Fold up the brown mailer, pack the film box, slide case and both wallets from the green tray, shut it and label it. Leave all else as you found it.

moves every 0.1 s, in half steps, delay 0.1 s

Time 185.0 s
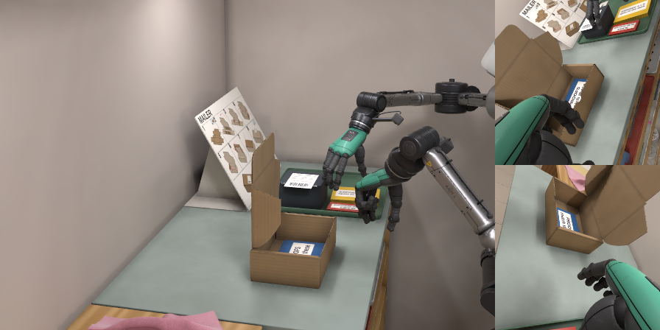C518 R567657701499600500429500430096t514479619i521604624m504603623r486602621l473591608e651617767 L568644597500600500559500419044t515483624i523424625m506424625r490459566l478461559e632651541

R531510577500460500500l500501500
R525518578502460500500l499504499
R521524580502462502500
R517524581502462502500l499503499
R517528579501462504500l500502499
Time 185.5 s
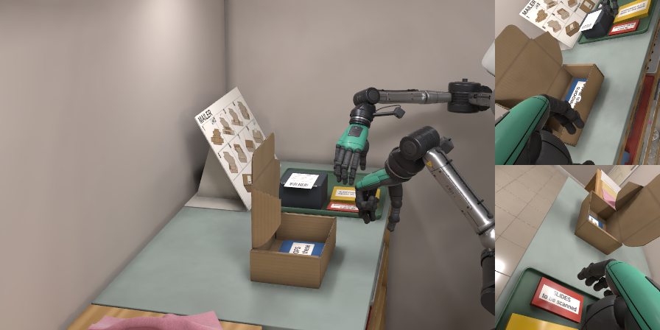C518 R574660721497600501457499410096t514479619i521604624m504603623r486602621l473593608e661618771 L568644597500600500559500419044t515483624i523424625m506424625r490459566l478461559e632651541

R514546561502470502500
R510560540502480502500
R505546519502490500500l500499501
R501518506
Rl500500501
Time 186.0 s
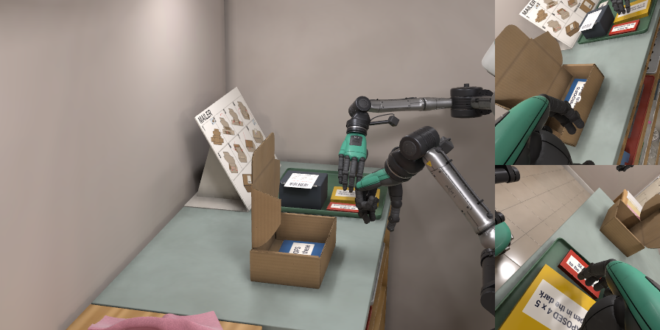C518 R577671734495600500478499402096t514479619i521604624m504603623r486602621l472595607e663621771 L568644597500600500559500419044t515483624i523424625m506424625r490459566l478461559e632651541

hold
R500500500t502509504i500501500m500503502r501504501l499511495
R500504498500502500500t501504501i500506497m500509499r501510498l500512494
R501510496500504500500t501500500i500507497m500509498r501510497l500513492e502496502
R501514496t500497498i500506497
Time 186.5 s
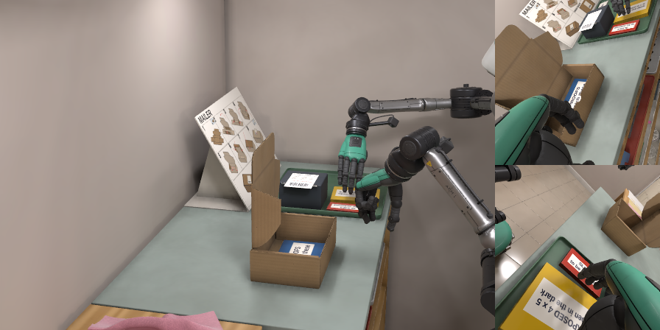C518 R577671734495600501478500402096t515484621i521606623m503607624r487607621l472603603e663621771 L568644597500600500559500419044t515483624i523424625m506424625r490459566l478461559e632651541

R500512500l499506496
R500512500l500503498
R500512500l499503497
R500510500l500501499
R500508500
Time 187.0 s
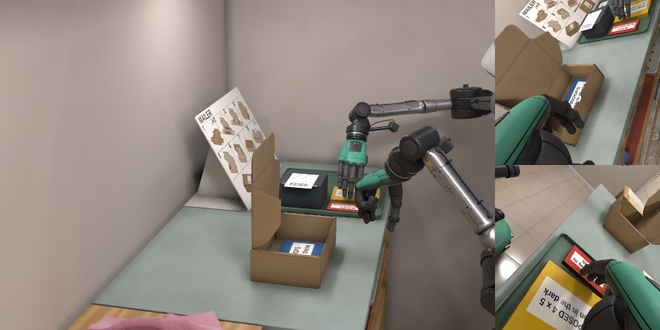C518 R577675734495600501477500403096t515482620i521612621m503613622r487614618l472609599e663622771 L568644597500600500559500419044t515483624i523424625m506424625r490459566l478461559e631651541

R500510500
R500512500
R500514500
R500514500
R500516500
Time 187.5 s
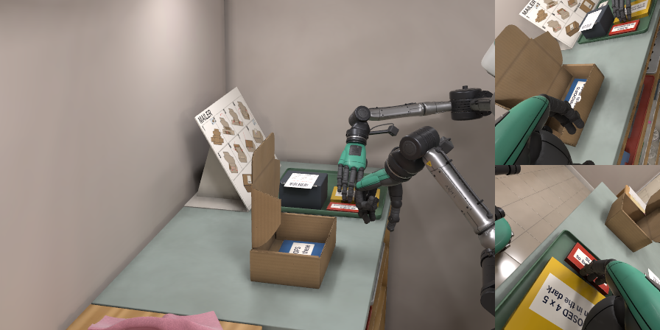C518 R577678734495600501477500403096t515481619i521612621m503613622r487614618l472610598e663623771 L568644597500600500559500419044t515483624i523424625m506424625r490459566l478461559e632651541

R500514500
R502510498m501500500
Rr500499500
hold
hold
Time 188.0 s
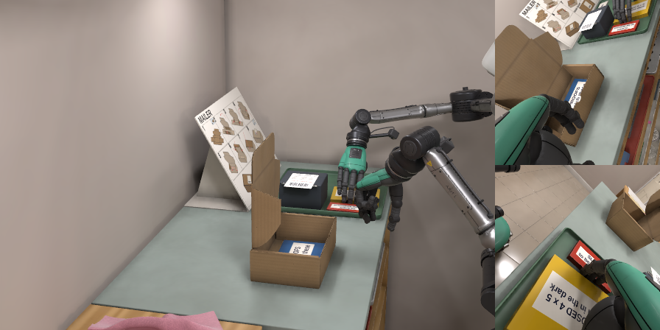C518 R577680734494600500476499403096t515481619i521612621m504612622r487615618l472610598e663624770 L568644597500600500559500419044t515483624i523424625m506424625r490459566l478461559e632651541

Rt500503502i500497502m500497502r500496502l500497502
R500504500t500505503i500495503m500495503r500494503l500495504
Rt500505503i500494503m500495503
Rt500502501i500494503m500494501r500494503l500496503
Rt500501499i500499500m500494500r500493503l500495503
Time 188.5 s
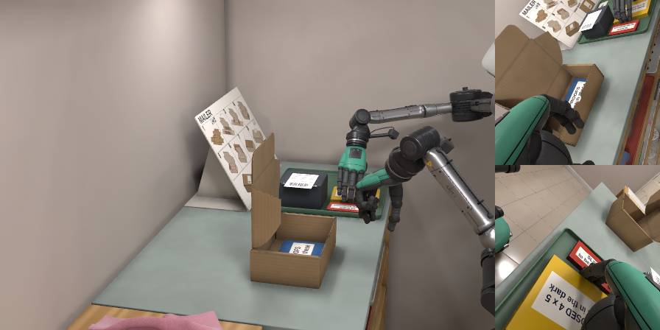C518 R577679734494600500477498403096t515483621i521608623m504607625r487614618l472606601e663624770 L568644597500600500559500419044t515483624i523424625m506424625r490459566l478461559e632651541

R502508500t500508503i500497501m500498500r500491503
Rt500521506i499493502m500497501r500489503
Rt500532507i499487504m500494502
Rt501535506i499484504m500490501
Ri500482504m500489501r500493502
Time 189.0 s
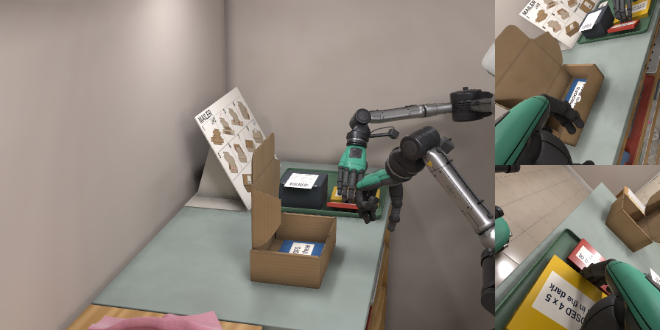C518 R577679734494600500477498403096t514486622i521608623m504607625r487608620l472601604e663624770 L568644597500600500559500419044t515483624i523424625m506424625r490459566l478461559e632651541

Rm500488501
hold
hold
R500500500
R498486498
R497460495
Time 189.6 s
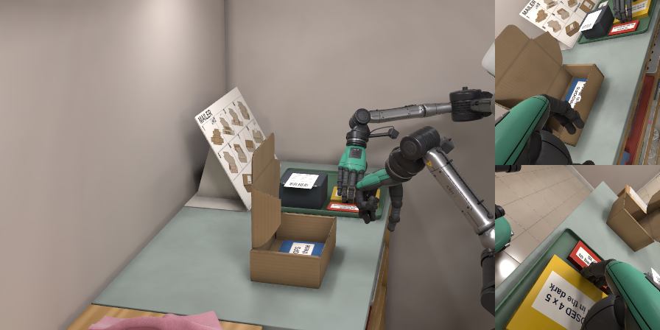C518 R577679734495600501477500403096t515486622i521607623m504607625r487607620l472601604e663623770 L568644597500600500559500419044t515483624i523424625m506424625r490459566l478461559e632651541

R494434489500502500500
R488424468t499532505
R480430445500502500500e471478494
R470444425500502500500e455482488
R464460416e446490480
